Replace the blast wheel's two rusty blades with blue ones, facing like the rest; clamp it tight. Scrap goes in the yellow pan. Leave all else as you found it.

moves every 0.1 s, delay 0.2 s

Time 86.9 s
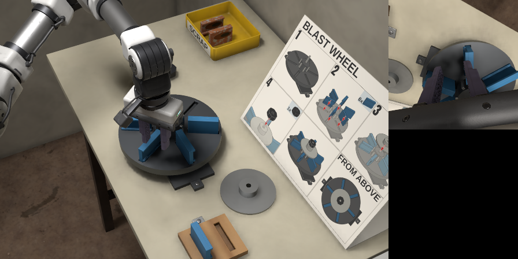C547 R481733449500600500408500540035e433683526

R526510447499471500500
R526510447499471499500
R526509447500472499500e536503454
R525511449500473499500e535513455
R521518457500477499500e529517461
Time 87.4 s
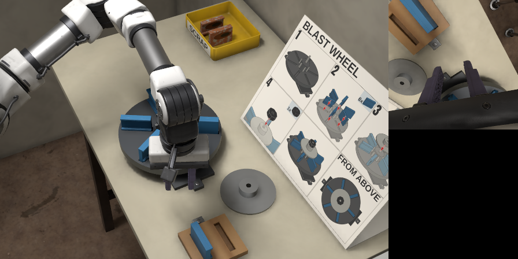C547 R495738420500600500401500486035e458681500

R517524467500482499500
R510530481499489499500
R505531492
R502525498
R500516499500500500500
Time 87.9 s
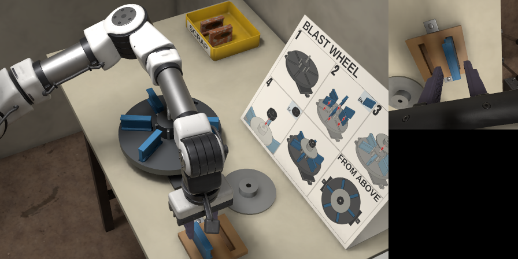C547 R503748403500600500410500456035e468688487

hold
hold
hold
R500500500500500500466
hold
hold
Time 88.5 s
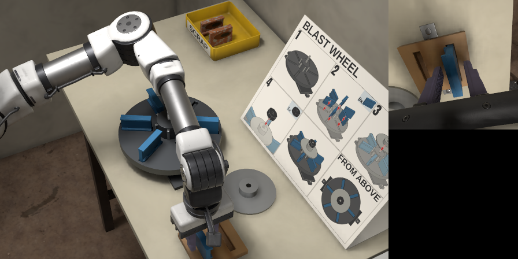C547 R503754403500600500410500456035e469690487

hold
hold
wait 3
R500497501
R500493501
R500486501
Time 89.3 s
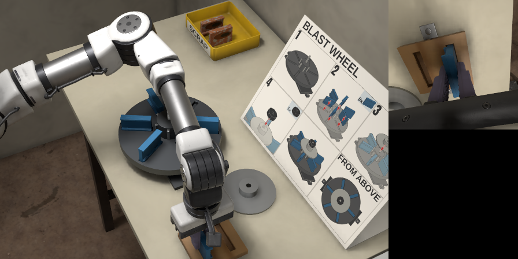C547 R503754403500600500410500456015e469690487

R500481502500498500500
R499476510500493500500
R498474521500486500500
R497474536500477500500
R496474545500470500500
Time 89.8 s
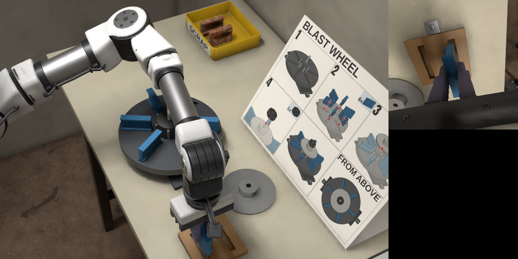C547 R503746406500600500413500450015e466685490

R496474551500466500500e474496539
R496474552500465500500e473499538
R496476554500465500500
R496475554501465500500
R495476553501465500500
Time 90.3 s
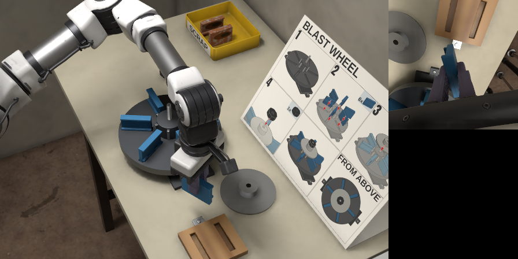C547 R501735426500600499446500416015e455682505

R495478554500465500500e466495527
R496480555500465500500e469504527
R496480555500465500500e468501524
R496482555500464501500
R495485555500464500500
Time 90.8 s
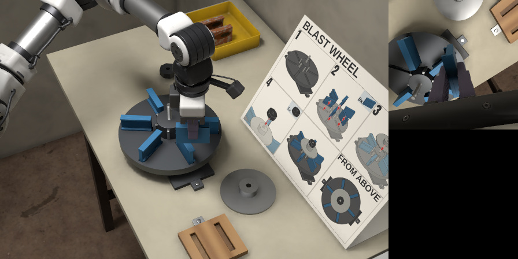C547 R499724454501600500504499400015e438678520

R496497554501465500500
R496509550501466500500
R497524544500468501500
R497535536500471500500
R498542524500480500500
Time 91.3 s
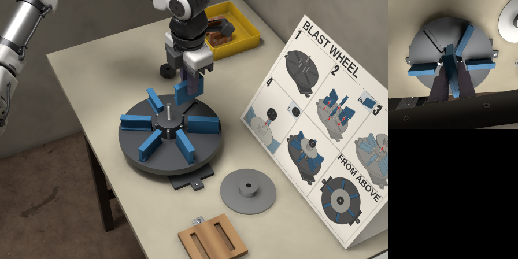C547 R497721483500600500566500425015e419675530

R499540513500488500500
R500530505500495500500
R500518502
R499508500
hold
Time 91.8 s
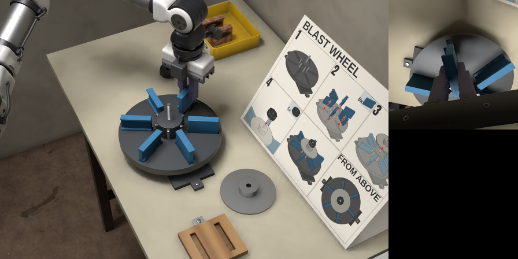C547 R497738492500600500583500444015e416681533

hold
hold
R500500500
R501502500
R501504501
R500505501
